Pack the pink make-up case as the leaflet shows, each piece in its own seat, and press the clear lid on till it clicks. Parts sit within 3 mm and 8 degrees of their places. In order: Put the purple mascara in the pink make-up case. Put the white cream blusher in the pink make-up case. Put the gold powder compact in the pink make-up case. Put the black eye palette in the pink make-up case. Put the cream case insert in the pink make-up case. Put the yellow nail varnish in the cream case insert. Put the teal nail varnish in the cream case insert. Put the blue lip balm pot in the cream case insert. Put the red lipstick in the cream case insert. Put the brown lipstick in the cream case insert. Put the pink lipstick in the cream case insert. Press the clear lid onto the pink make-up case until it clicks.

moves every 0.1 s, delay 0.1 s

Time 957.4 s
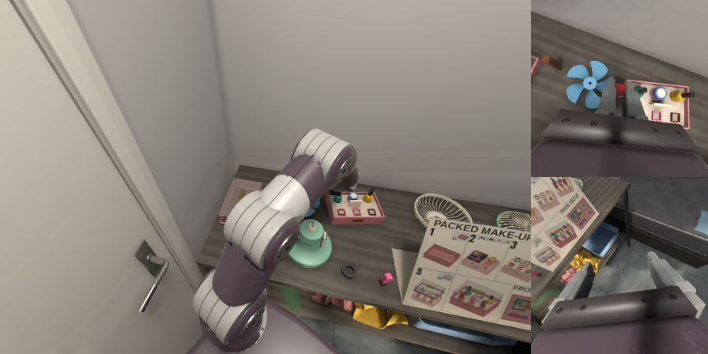C546 R626641207569564534545499410094e562544211 L566666395505578563600499494018e529573325 E542546

L531495472500498500500
L525496478500498500500
L517497484
L511497490
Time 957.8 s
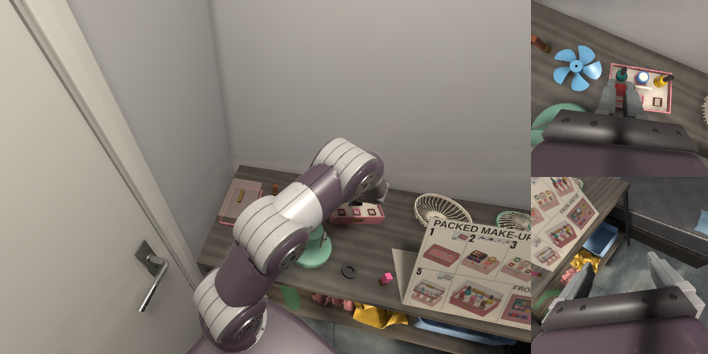C546 R626641207569564534545499410094e561544211 L576665386503578563600499497018e534573320 E542546

L506498494
L503499497
hold
hold
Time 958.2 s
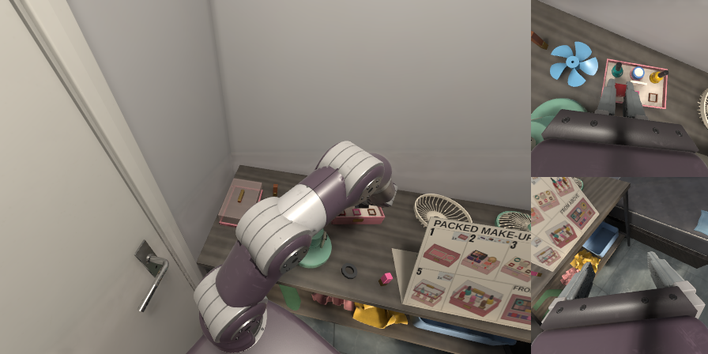C546 R626641207569564534545499411094e562544211 L579665383503578563600499497018e536573318 E542546

L499499500500499500500
hold
hold
hold
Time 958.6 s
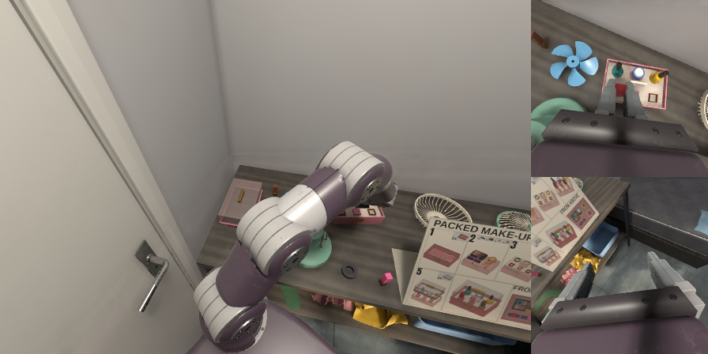C546 R626641207569564534545499411094e562544211 L579665383502578563600499498018e536574318 E542546

hold
L498499500
hold
L498499500
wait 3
L499501503499500499500
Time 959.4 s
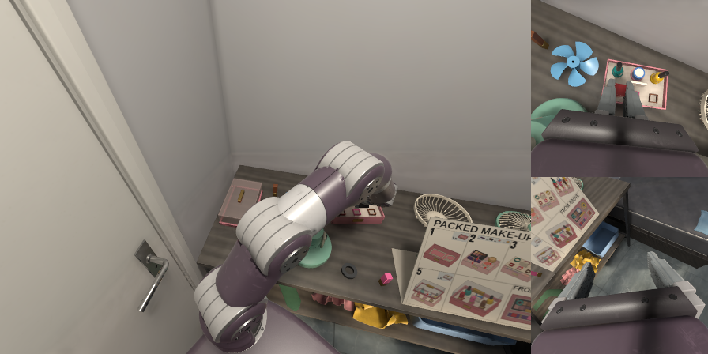C546 R626641207569564534545499411094e562544211 L579665384502578563600499498018e536573318 E542546

L499503505
L499507504
L499512501
L499517500
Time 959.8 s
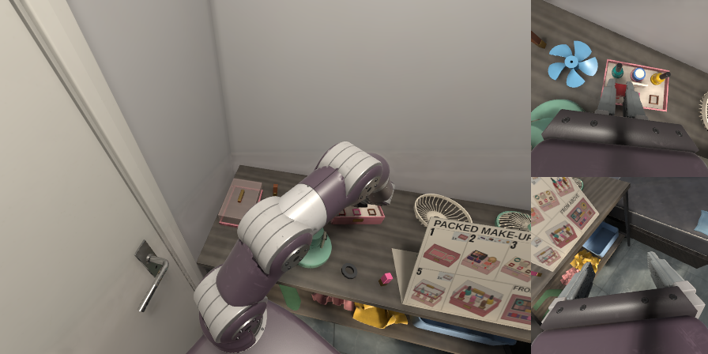C546 R626641207569564534545499411094e562544211 L579668385503578562600499498018e537576320 E542546

L499521499
L499521499
L499519499
L499513500
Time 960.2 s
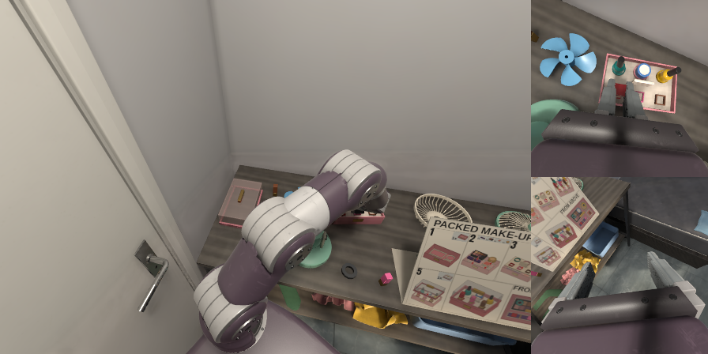C546 R626641207569564534545499411094e561544211 L579676385503578562600498498018e539580321 E542546

L499508500
hold
L499500499
hold
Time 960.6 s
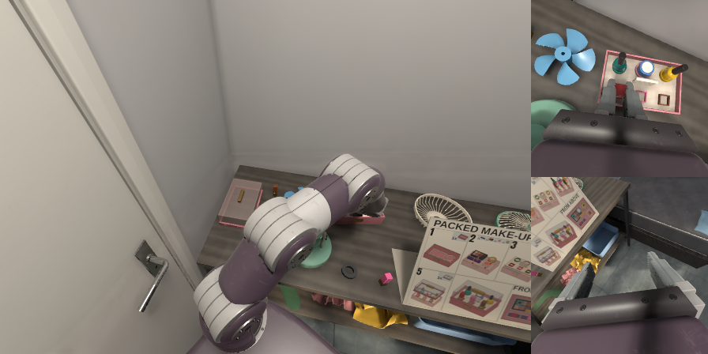C546 R626641207569564534545499411094e562544211 L579679385503578562600498498018e540584322 E542546

hold
L499501500
L499503500
L498505500
L498506500
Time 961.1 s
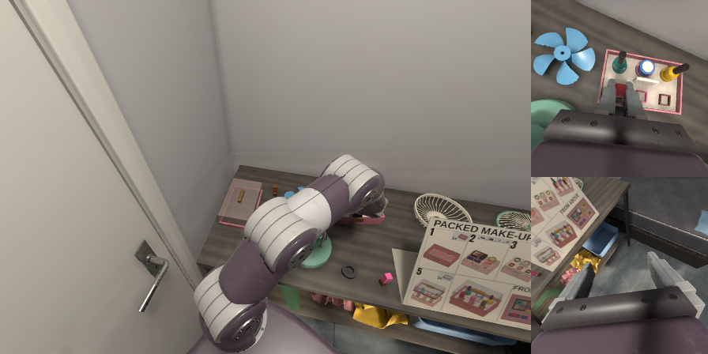C546 R626641207569564534545499411094e561544211 L579680385503578562600498498018e540585322 E542546

L499506499
L499506499
hold
hold
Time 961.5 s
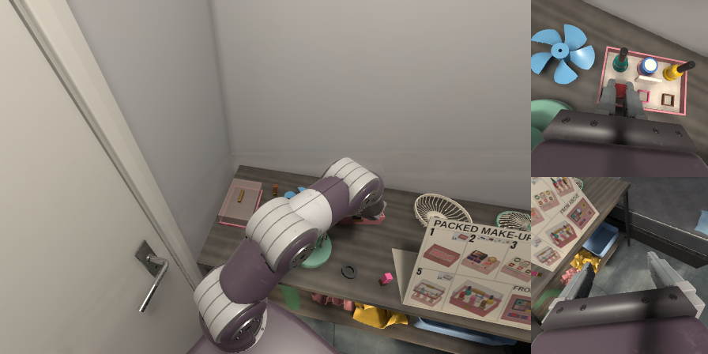C546 R626641207569564534545499411094e562544211 L579683385503578562600499498018e540586322 E542546

hold
L499499500499500500513
hold
L499499499500500500500
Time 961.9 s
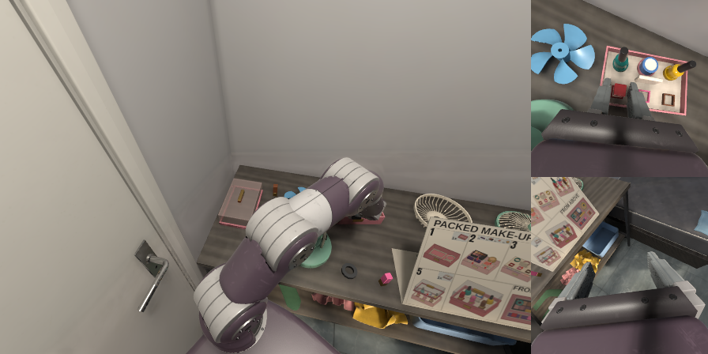C546 R626641207569564534545499411094e562544211 L579683385503579562600499498031e540586323 E542546

hold
hold
L499499500
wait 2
L499487500
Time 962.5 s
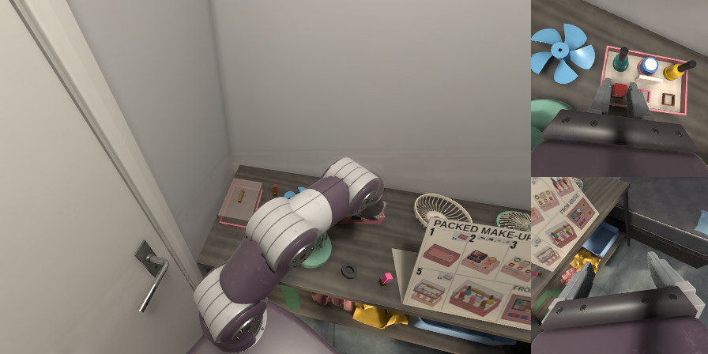C546 R626641207569564534545499411094e562544211 L579683385502579562600499498031e540586322 E542546

L497475501
L486469505499501500500
L472472510498501500506
L461481515497502500500
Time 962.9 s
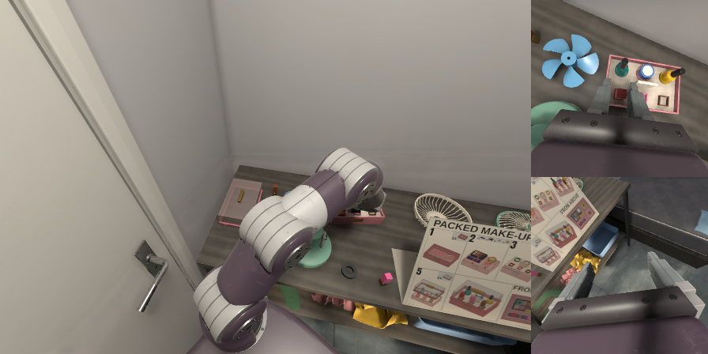C546 R626641207569564534545499411094e561544211 L575674387503579561600499497031e537580322 E542546

L454492518496502500500
L451501519496502501500
L452506518496502501500
L452509517496502501500
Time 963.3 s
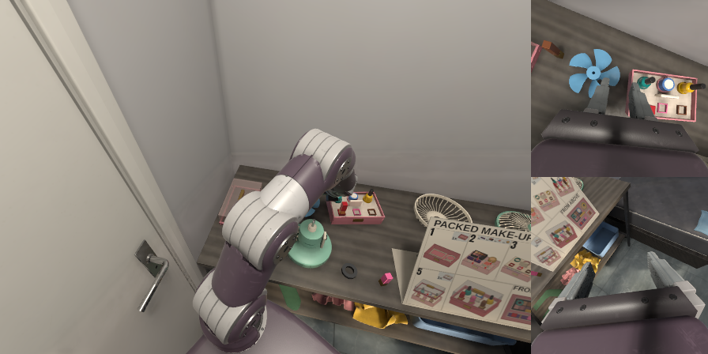C546 R626641207569564534545499411094e562544211 L557671394505582557600499494037e526572326 E542546

L452510517496502501500
L452509518496502500500
L453509518496502500500
L453509517496502501500
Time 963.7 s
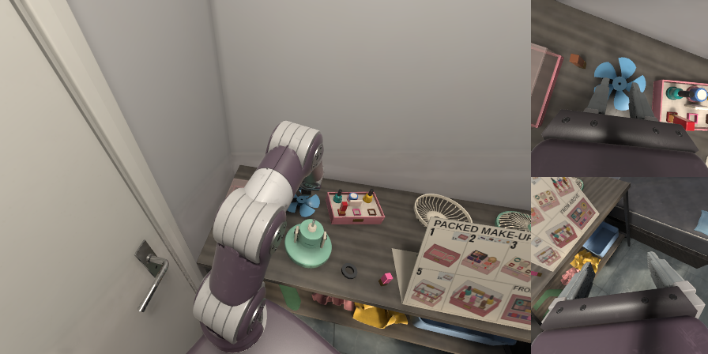C546 R626641207569564534545499411094e562544211 L538675402506585552599499490037e515572334 E542546

L455509516497501501500
L461507514497501501500
L468506512498501501500
L476504509499501500500
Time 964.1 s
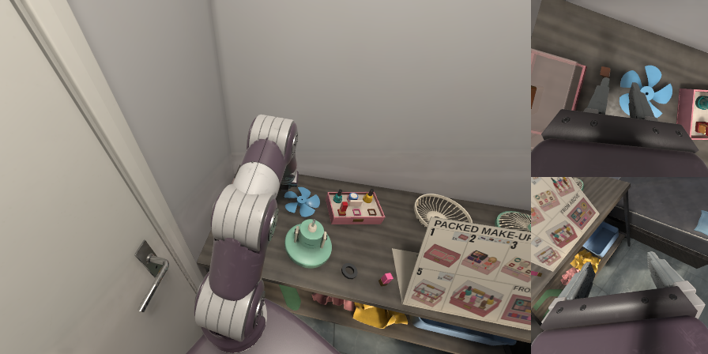C546 R626641207569564534545499411094e562544211 L519679410506588548599500487037e504574343 E542546

L483502506499501500500
L490501503
L495500502
hold
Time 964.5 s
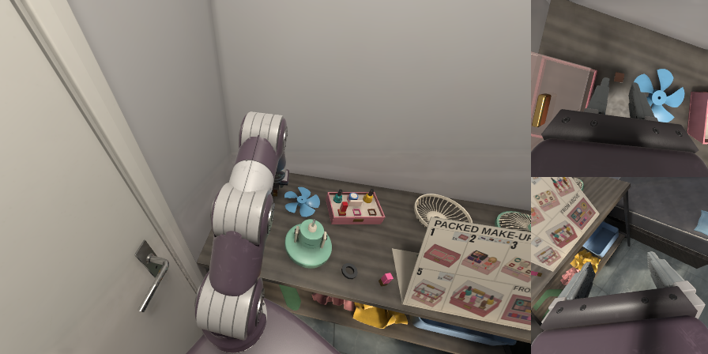C546 R626641207569564534545499411094e562544211 L515681412507588547599499487037e501574346 E542546

hold
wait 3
L501499499
hold
hold
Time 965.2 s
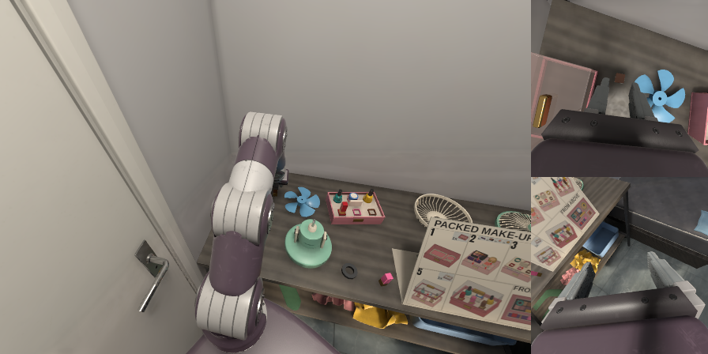C546 R626641207569564534545499411094e562544211 L515680412507588547599499487037e501574346 E542546

hold
L501504505
L502509511
L502514513499501500500
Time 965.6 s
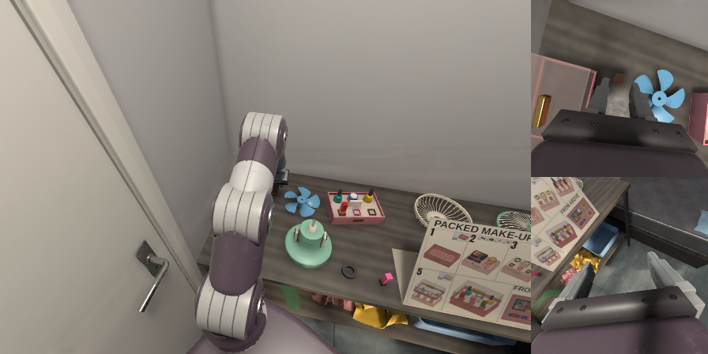C546 R626641207569564534545499411094e562544211 L515681413507588547599499487037e501575347 E542546

L502515512
L501516508
L500516503
L500513500501500500500
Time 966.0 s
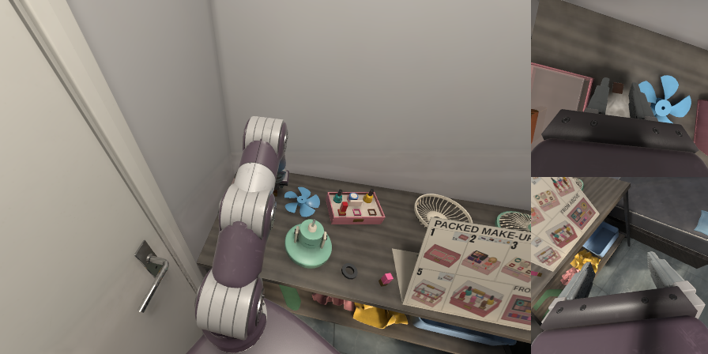C547 R626641207569564534545499411094e562544211 L516689417507589546599499486037e502583352 E542546

L500508499
L500503499
hold
hold
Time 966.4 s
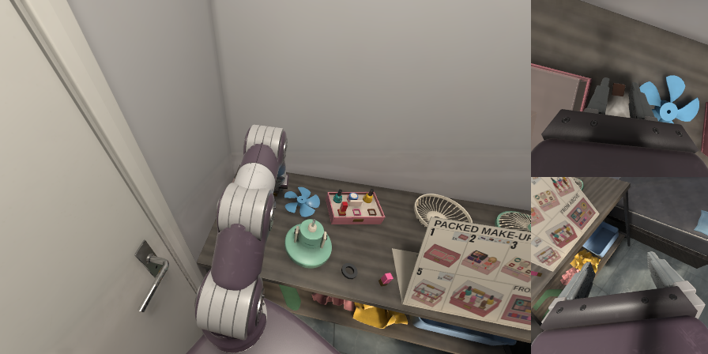C546 R626641207569564534545499411094e562544211 L516692417507588546599500486037e502586352 E542546

L500499500500500500463
hold
hold
hold
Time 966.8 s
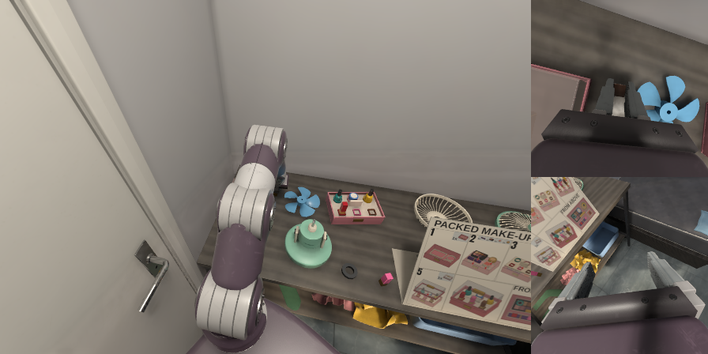C546 R626641207569564534545499411094e562544211 L516692418507588546599500486018e502586352 E542546

hold
L499495499
L500491499
L500484500
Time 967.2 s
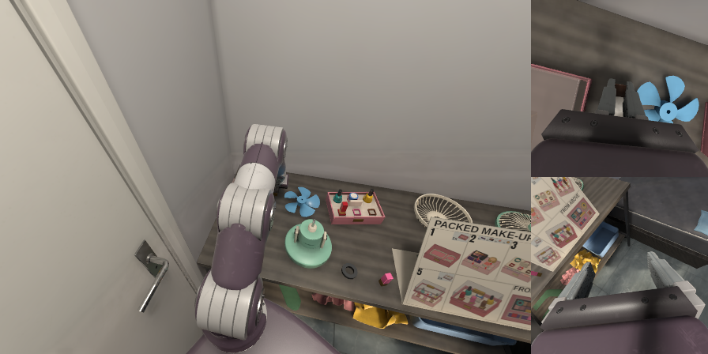C546 R626641207569564534545499411094e562544211 L516691417507588546599500486018e502585352 E542546

L500482499
L499487498
hold
hold
